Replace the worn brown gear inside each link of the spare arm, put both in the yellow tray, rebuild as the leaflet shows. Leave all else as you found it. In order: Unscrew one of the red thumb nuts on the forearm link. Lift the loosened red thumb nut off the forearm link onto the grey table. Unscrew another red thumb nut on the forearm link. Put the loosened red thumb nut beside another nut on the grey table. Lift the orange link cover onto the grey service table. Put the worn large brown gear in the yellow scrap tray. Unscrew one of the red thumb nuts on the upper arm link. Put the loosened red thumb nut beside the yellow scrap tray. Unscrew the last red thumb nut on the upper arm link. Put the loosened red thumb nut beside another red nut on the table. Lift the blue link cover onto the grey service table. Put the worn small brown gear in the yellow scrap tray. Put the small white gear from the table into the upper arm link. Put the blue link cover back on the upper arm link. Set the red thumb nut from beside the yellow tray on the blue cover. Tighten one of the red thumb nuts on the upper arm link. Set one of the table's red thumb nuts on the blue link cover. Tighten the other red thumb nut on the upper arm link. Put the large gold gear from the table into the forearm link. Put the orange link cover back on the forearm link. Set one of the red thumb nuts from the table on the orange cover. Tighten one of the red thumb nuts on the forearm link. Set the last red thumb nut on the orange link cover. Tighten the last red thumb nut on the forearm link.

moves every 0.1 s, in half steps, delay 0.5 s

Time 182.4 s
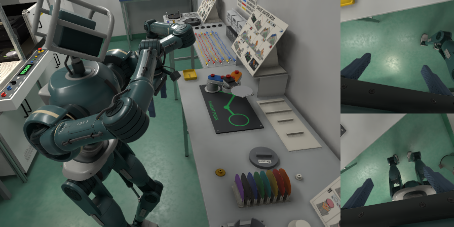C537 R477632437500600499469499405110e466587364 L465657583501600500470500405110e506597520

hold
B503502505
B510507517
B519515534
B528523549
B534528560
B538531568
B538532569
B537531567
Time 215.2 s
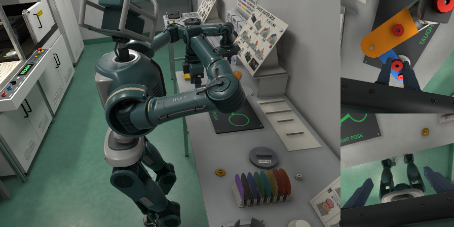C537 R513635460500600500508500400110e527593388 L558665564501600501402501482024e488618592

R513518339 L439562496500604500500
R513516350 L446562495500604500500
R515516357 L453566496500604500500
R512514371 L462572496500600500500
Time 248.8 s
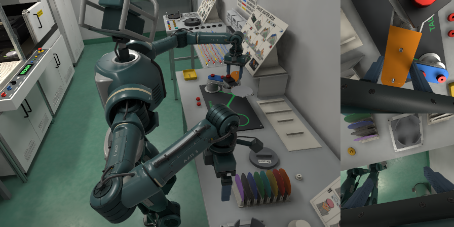C537 R521647363500600500508500400110e457618333 L572674557500600500413500550055e501623582

L457450469500558500500
L442462454500582500500
L429468444500598500500
L422480440500602500500
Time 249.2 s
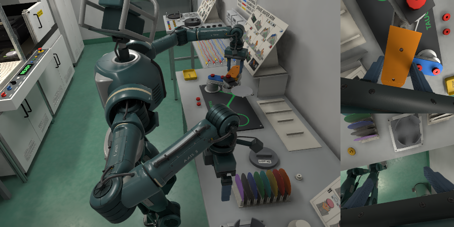C537 R521647363500600500508500400110e457618333 L572664558500600500413500550055e501619582

L418492438499604501500
L420510438499602501500
L425524443500602500500e482506513
L427538445500604500500
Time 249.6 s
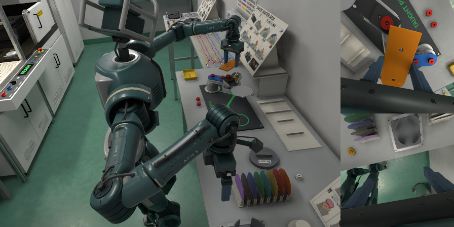C537 R521647363500600500508500400110e457619333 L564653552500600500438500578055e498615585

L430550445499604501500
L435562447499604501500
L439570454500602500500
L445578459500602500500
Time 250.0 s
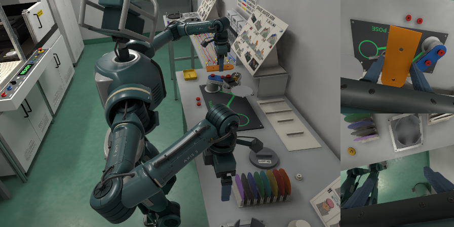C537 R521647363500600500508500400110e457619333 L547651540501600500509500600055e493615588

L454586464499592501500
L464596471499556501500e503536494
L472606478500522500500
R500500500 L482612487
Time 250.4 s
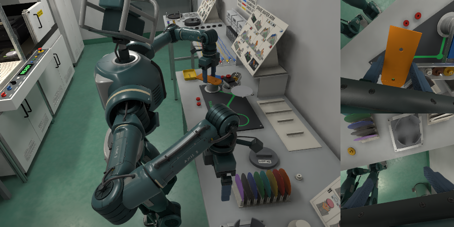C537 R521646363500600500508500400110e458620333 L533661528501600500575499566055e491619590

L491614494
L499600499
L499578499
L500550500
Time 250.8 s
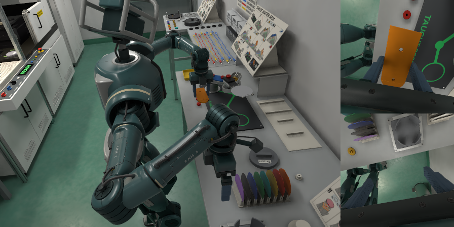C537 R521646363500600500508500400110e458619333 L523680520500600500600500509055e492627589

L500526500
L500510500
hold
hold
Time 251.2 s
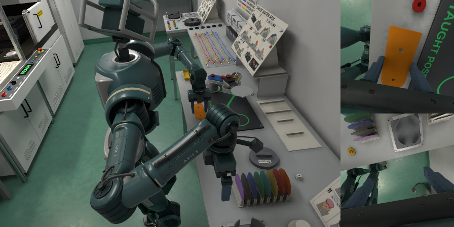C537 R521646363500600500508500400110e457619333 L520703519500600501600500507055e491637587

hold
L500504500499498501513
hold
hold
